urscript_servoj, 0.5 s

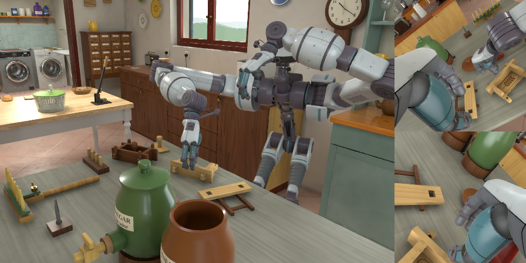R joints -33 126 69 115 70 -55 54, 761 -166 91, 1 3 -100, 96 27 2, 40, tips 21 27 153, 30 88 155, 5 88 154. L joints 149 36 -72 122 88 -93 68, 575 -14 354, 1 1 -100, -94 34 0, 34, tips 22 -31 153, 30 -85 155, 6 -85 154. Torso joints 283. Base. Camera 1753 420 619, -82 -47 -33, -50 87 1
servoj([-0.5800, 2.2029, 1.2116, 2.0057, 1.2229, -0.9578, 0.9501]) # right
rq_move(169) # right
set_thumb([0.021, 0.027, 0.153]) # right
set_index([0.030, 0.088, 0.155]) # right
set_middle([0.005, 0.088, 0.154]) # right
servoj([2.6046, 0.6287, -1.2548, 2.1259, 1.5378, -1.6238, 1.1813]) # left
rq_move(183) # left
set_thumb([0.022, -0.031, 0.153]) # left
set_index([0.030, -0.085, 0.155]) # left
set_middle([0.006, -0.085, 0.154]) # left
set_torso([0.283])
set_base([0.000, 0.000, 0.0000])

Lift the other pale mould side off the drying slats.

servoj([-0.6987, 2.3909, 1.2837, 1.7300, 1.5930, -0.7784, 0.2362]) # right
rq_move(104) # right
set_thumb([0.021, 0.013, 0.153]) # right
set_index([0.030, 0.102, 0.155]) # right
set_middle([0.005, 0.102, 0.154]) # right
servoj([2.6057, 0.6283, -1.2540, 2.1240, 1.5390, -1.6241, 1.1804]) # left
rq_move(182) # left
set_torso([0.282])
set_base([0.000, 0.000, -0.0001])
